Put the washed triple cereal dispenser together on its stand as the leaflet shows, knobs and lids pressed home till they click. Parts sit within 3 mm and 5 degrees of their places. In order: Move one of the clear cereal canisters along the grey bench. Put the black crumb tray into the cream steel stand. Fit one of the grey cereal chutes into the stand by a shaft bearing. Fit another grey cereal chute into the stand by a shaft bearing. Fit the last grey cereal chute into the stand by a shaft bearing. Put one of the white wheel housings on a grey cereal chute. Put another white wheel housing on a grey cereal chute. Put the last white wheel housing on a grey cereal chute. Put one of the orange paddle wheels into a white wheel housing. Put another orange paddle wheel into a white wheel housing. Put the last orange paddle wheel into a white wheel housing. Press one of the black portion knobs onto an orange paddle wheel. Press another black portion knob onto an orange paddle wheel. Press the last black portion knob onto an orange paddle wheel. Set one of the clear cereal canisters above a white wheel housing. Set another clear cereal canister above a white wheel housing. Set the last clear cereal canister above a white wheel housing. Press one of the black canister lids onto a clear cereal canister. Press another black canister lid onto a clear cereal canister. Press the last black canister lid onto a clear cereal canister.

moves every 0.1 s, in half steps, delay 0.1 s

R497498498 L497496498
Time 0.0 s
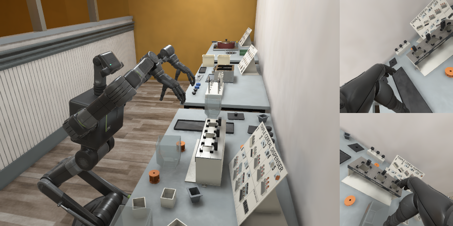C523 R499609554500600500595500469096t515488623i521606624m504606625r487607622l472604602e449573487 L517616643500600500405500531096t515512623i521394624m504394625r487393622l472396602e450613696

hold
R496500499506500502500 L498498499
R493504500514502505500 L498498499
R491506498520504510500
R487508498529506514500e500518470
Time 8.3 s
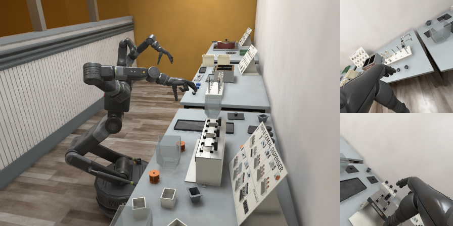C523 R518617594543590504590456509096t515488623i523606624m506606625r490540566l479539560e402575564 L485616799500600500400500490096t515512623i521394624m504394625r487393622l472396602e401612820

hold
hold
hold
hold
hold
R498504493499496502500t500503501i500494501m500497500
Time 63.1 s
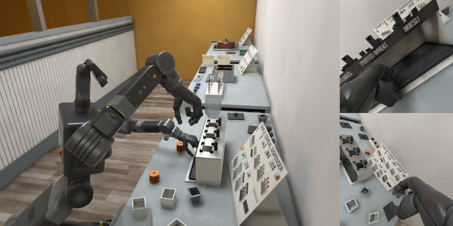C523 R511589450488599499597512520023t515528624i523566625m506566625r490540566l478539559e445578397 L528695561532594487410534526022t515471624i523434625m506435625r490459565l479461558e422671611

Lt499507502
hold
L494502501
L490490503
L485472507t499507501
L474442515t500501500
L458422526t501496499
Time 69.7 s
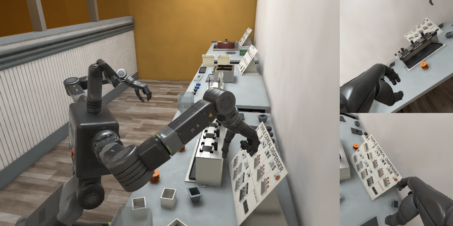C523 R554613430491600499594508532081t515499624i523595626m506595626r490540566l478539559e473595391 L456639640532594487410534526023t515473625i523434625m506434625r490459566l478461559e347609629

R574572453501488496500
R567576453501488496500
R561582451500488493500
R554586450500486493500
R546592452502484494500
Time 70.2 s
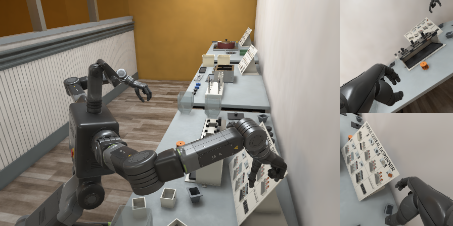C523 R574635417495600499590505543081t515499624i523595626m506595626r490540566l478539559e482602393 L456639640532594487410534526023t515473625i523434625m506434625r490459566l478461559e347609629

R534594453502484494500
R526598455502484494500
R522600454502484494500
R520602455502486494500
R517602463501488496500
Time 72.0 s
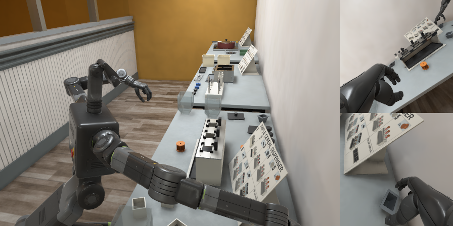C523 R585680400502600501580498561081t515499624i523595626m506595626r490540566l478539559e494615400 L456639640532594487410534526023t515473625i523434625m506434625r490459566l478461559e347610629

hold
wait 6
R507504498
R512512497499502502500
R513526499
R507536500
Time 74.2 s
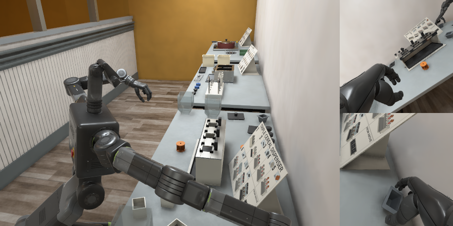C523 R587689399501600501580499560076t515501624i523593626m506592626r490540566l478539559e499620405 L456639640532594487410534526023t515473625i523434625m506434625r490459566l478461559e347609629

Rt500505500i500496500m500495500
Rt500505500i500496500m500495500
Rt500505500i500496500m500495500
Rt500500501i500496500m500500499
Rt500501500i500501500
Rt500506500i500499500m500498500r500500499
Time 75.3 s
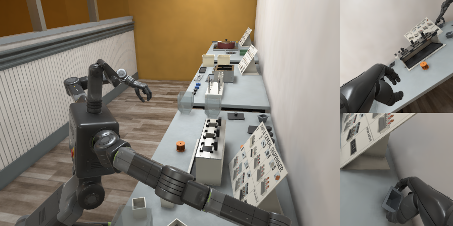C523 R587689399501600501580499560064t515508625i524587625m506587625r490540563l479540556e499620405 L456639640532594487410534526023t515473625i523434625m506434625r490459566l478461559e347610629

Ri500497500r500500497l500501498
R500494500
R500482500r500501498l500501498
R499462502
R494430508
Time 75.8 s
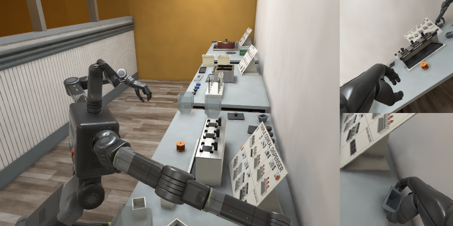C523 R587688399501600501580499560064t515508625i524587625m506587625r490540559l478541554e499620405 L456639640532594487410534526023t515473625i523434625m506434625r490459566l478461559e347610629

R487406518500498500500r500501499
R477396535500494500500
R468402551500492500500
R465406561500490500500
R464406566500490500500
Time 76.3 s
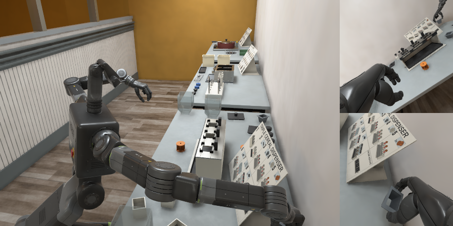C523 R583667406501600501578499562064t515508625i524587625m506587625r490541558l478541553e490611397 L456639640532594487410534526023t515473625i523434625m506434625r490459566l478461559e347610629

R461408566500490500500
R460412568500490500500
R457418572502488501500
R453424577502488501500
R448434584502488501500
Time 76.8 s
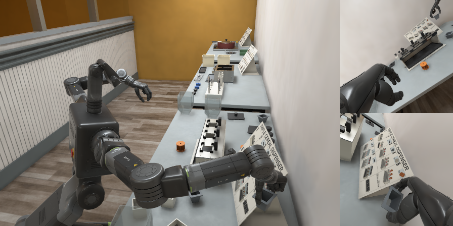C523 R574645423501600500572499569064t515508625i524587625m506587625r490541558l478541553e483609392 L456639640532594487410534526023t515473625i523434625m506434625r490459566l478461559e347610629

R445444588500488500500
R442458592500486500500
R440468592502486501500
R437480595502486501500
R436488597502486501500
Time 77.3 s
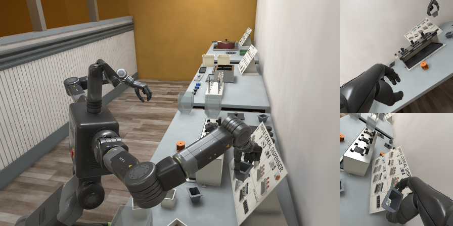C523 R558632448501600501563499578064t515508625i524587625m506587625r490541558l478541553e480608391 L456639640532594487410534526023t515473625i523434625m506434625r490459566l478461559e347610629

R436494597502484501500
R436496597502484501500
R436500597500486500500e508470513
R437500595502486501500
R440500598502486501500
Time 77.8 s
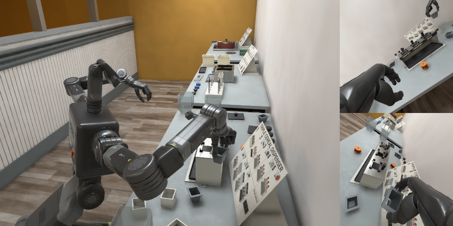C523 R543631470501600500554499584064t515508625i524587625m506587625r490541558l478541553e481602393 L456639640532594487410534526023t515473625i523434625m506434625r490459566l478461559e347610629

R444500600502486501500
R453504604503484500500e528446546
R465510608503482500500
R487516609502480501500
R508522610502480501500
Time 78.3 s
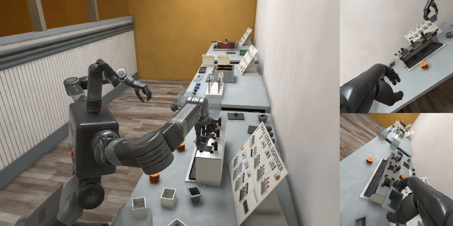C523 R529632496501600501542499591064t515508625i524587625m506587625r490541558l478541553e486588403 L455639640532594487410534526023t515473625i523434625m506434625r490459566l478461559e347609629

R534532602503480500500
R550542591503482500500
R546560569503486500500
R532572544503492500500
R517566520
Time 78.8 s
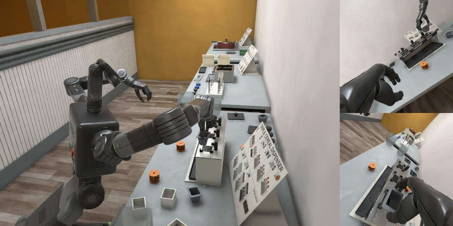C523 R536642520500600500526500596064t515508625i524587625m506587625r490541558l478541553e501582426 L456640641532594487410534526023t515473625i523434625m506434625r490459566l478461559e347609629

R509548504501498498500
R502524497
hold
R501498498t501507499i499495500m500495499r500501499
hold
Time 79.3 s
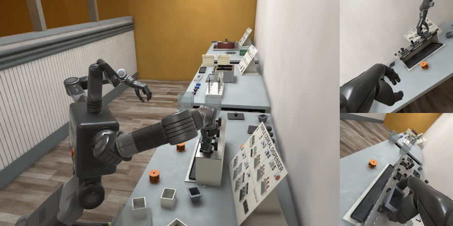C523 R538653523500600501524499597058t515511625i524585625m506584625r490541558l478541553e505585429 L456639640532594487410534526023t515473625i523434625m506434625r490459566l478461559e347609629

Rt501506500i499495500
Rt501507500i500495500m500497500
hold
Rt500507500
hold
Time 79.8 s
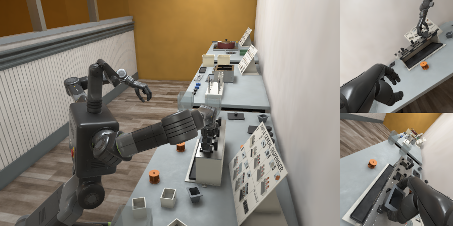C523 R538653523500600501524499597055t515512624i523584625m506581625r490542557l478541552e505585429 L456639640532594487410534526023t515473625i523434625m506434625r490459566l478461559e347609629

hold
hold
R498498496
R499498494
hold
R500498497
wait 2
R498484499
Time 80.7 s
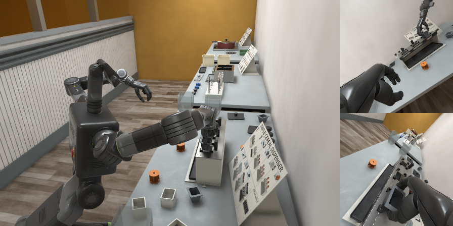C523 R538653523500600501524499597055t515512625i523583625m506581625r490542557l478541552e505585429 L456639640532594487410534526023t515473625i523434625m506434625r490459566l478461559e347610629

R495470496
R478452486
R456446475
R438442467
R433448466
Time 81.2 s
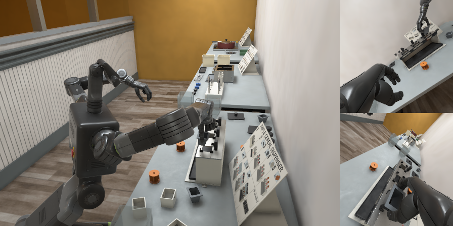C523 R533643520500600501524499597055t515512625i523583625m506581625r490542557l478541552e501583425 L456639640532594487410534526023t515473625i523434625m506434625r490459566l478461559e347609629

R446460472
R464474481
R483486490
R494494495
hold
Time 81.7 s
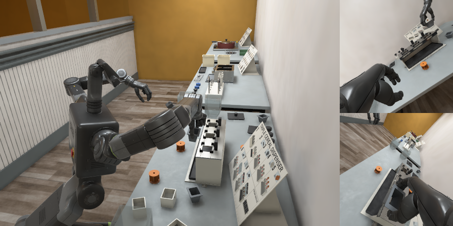C523 R523636515501600501524499597055t515512625i523583625m506581625r490542557l478541552e494580417 L456639640532594487410534526023t515473625i523434625m506434625r490459566l478461559e347610629

hold
hold
B499506500
B496517500
B493530499
B491541499
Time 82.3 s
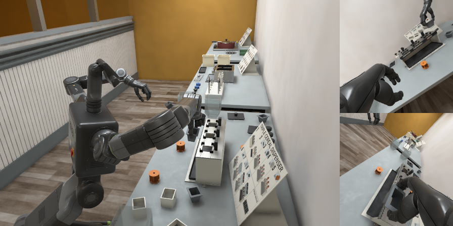C523 R521637518500600502524499597055t515512625i523583625m506581625r490542557l478541552e492580420 L454639643531594487409534526023t515473625i523434625m506434625r490459566l478461559e346610632

B489550499
B487556500
B486559500
B487558499
B488556499
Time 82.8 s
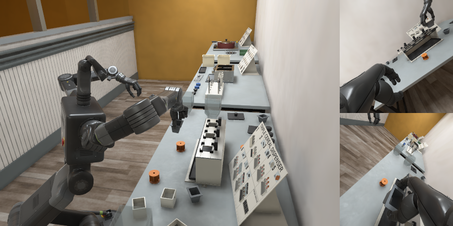C523 R501636541500600501525499597055t515512625i523583625m506581625r490542557l478541552e475580441 L435639667532594486410534526023t515473625i523434625m506434625r490459566l478461559e329609653

B488552499
B490544499
B492534499
B495521500
B498510500
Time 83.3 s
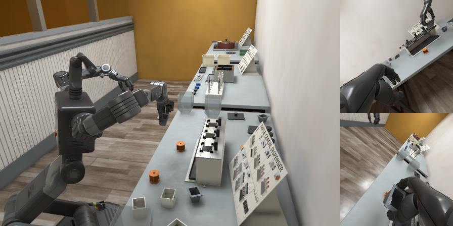C523 R486636560501600501525499597055t515512625i523583625m506581625r490542557l478541552e458580461 L420640686532594486410534526023t515473625i523434625m506434625r490459566l478461559e313609674

hold
hold
hold
hold
hold
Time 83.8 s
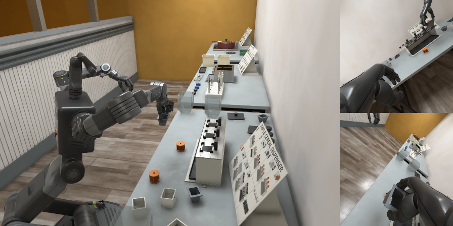C523 R486636561500600501525499597055t515512625i523583625m506581625r490542557l478541552e457580463 L420639686531594487410534526023t515473625i523434625m506434625r490459566l478461559e311609676

hold
hold
R502512491
R503530485500500497500
R503556475496500495500
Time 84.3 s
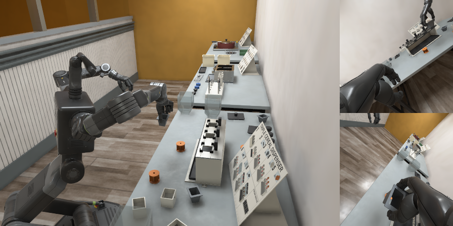C523 R486638560500600501525499597055t515512625i523583625m506581625r490542557l478541552e457580463 L420639687532594486410534526023t515473625i523434625m506434625r490459566l478461559e311609676

R507576468494500491500
R508594459494502491500
R508598459496502489500
R508602462496500489500
R508602466494500491500
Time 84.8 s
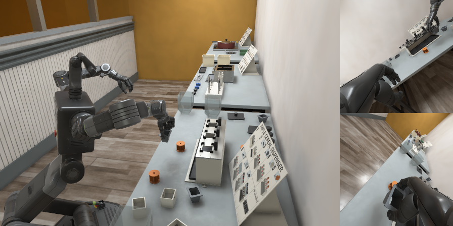C523 R488660552508600497526501597055t515512625i523583625m506581625r490542557l478541552e457585459 L420639687532594486410534526023t515473625i523434625m506434625r490459566l478461559e311610676

R506596475495500494500
R502588484498500496500
R500566493
R498546496
R500520497
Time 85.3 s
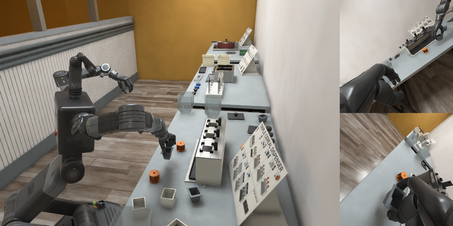C523 R489681547512599494526503597055t515512625i523583625m506581625r490542557l478541552e463591462 L420639687532594486410534526023t515473625i523434625m506434625r490459566l478461559e311609676

hold
R501498498
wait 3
R498500499
R500502500497502500500
R499502502496502502500
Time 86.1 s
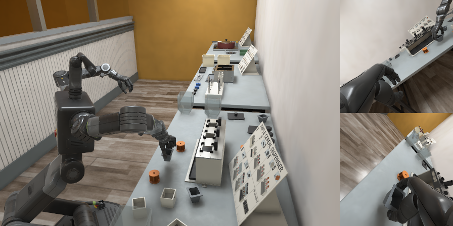C523 R490683547512599494526502597055t515512625i523583625m506581625r490542557l478541552e464593462 L420639687532594486410534526023t515473625i523434625m506434625r490459566l478461559e311609676

R499502502498502503500
R498506499
R498510499499500502500
R498514499
R500518500
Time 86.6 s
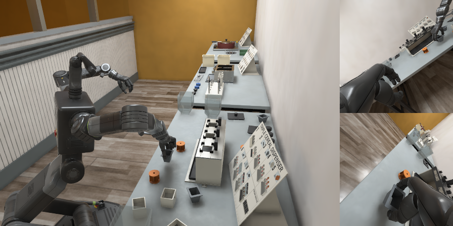C523 R489685547510599492527505596055t515512625i523583625m506581625r490542557l478541552e465593464 L420639687532594486410534526023t515473625i523434625m506434625r490459566l478461559e311610676

R501520498
R500520497
R500516497
R500512497
hold
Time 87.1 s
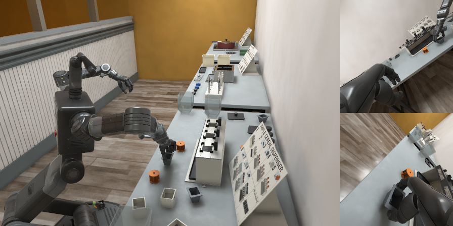C523 R489690547510599492527505596055t515512625i523583625m506581625r490542557l478541552e467596465 L420639687532594486410534526023t515473625i523434625m506434625r490459566l478461559e311610676

hold
R498498499
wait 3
Rt500504500i500498500m500499500
Rt501500500i500499500m500499500
Rt500499500i500501500m500501500
Rt500499500i500502500m500502500
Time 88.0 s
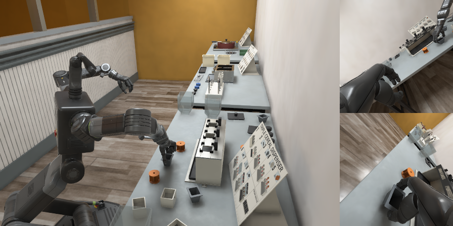C523 R489691547510599492527505596057t515511625i523584625m506581625r490542557l478541552e467597465 L420639687532594486410534526023t515473625i523434625m506434625r490459566l478461559e311609676

Rt500498500i500503500m500503500
Rt500497500i500503500m500503500
Rt500491500i500508500m500509500r500498502l500499502
Rt500491500i500509500m500510500r500499504l501498503
Rt500493500i500505500l501499505
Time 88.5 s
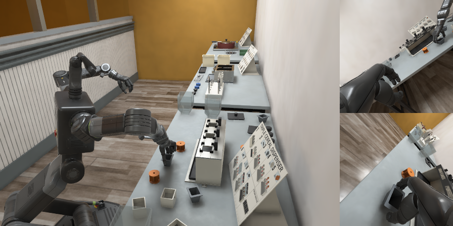C523 R489691547510599492527505596071t515504625i524591625m506589625r490541558l478540553e467597465 L420639687532594486410534526023t515473625i523434625m506434625r490459566l478461559e311609676

Rr500500502
Rr500500502l500500503
hold
Rr500500502l500500502
Rr500500502
hold
Rr500500502
R500498500503500502500
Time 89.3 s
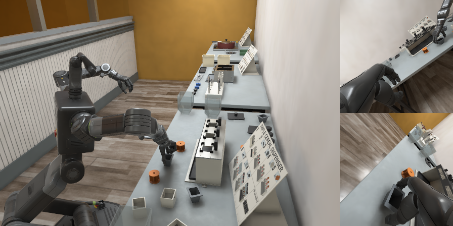C523 R489691547510599492527505596080t515499625i524594625m506594625r490541565l479539560e467597465 L420639687532594486410534526023t515473625i523434625m506434625r490459566l478461559e311609676

R500496500506500505500
R503490500510500510500r500499501
R503488500512500511500
R503488500510500510500
R500494500508500509500
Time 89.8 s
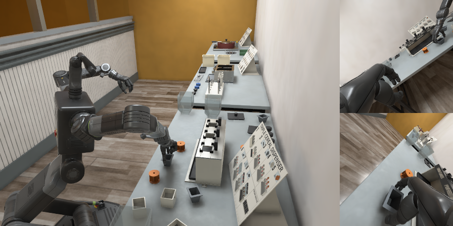C523 R489689548503600499527500596080t515499625i524594625m506594625r491540566l479539560e466593466 L420639687532594486410534526023t515473625i523434625m506434625r490459566l478461559e311609676

R500496500
hold
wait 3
Rt500504500i500495500m500495501
hold
Rt500504500i500495500m500495500
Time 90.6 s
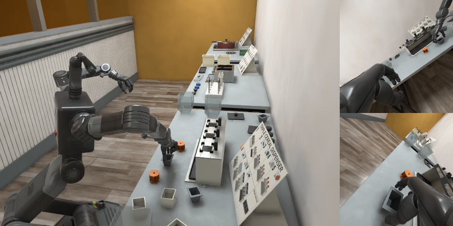C523 R489689548500600501527499596078t515500625i524593625m506593625r491540566l479539560e466594465 L420639687532594486410534526023t515473625i523434625m506434625r490459566l478461559e311609676

Rt500504500i500495500m500495500
Rt500504500i500495500m500495500
Rt500504500i500495500m500495500
Rt500499500i500499500m500499500
Rt500504500i500499500m500498499r500500499l500500499
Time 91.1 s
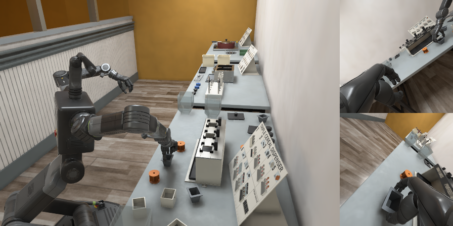C523 R489689548500600501527499596066t515504625i524585625m506585626r491540566l479539560e466594465 L420639687532594486410534526023t515473625i523434625m506434625r490459566l478461559e311609676

Rt500508500i500498500m500497499r500500497l500500497
hold
Rt500508500i500496500m500496500r500500497l501500497
Rr500500497l501501498
Rl501501498
Rr500500497l500500498
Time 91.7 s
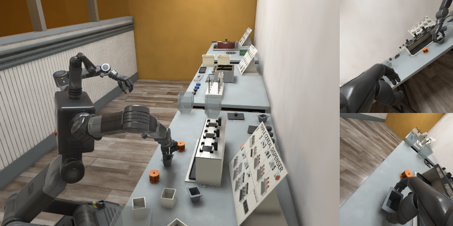C523 R489689548500600501527499596064t515506624i524585625m506585625r491540562l479540556e466594465 L420639687532594486410534526023t515473625i523434625m506434625r490459566l478461559e311609676

hold
R501494498r499501498l500500498
R498480499
R500462500
R508432503r500501499l500501499
R517408507
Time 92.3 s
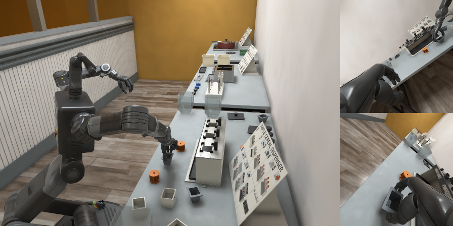C523 R490685548500600501527499596064t515506624i524585625m506585625r490541559l479540553e465593463 L420639687532594486410534526023t515473625i523434625m506434625r490459566l478461559e311610676

R533398519
R550402527500498500500
R571412528
R586424521
R598434512502498501500
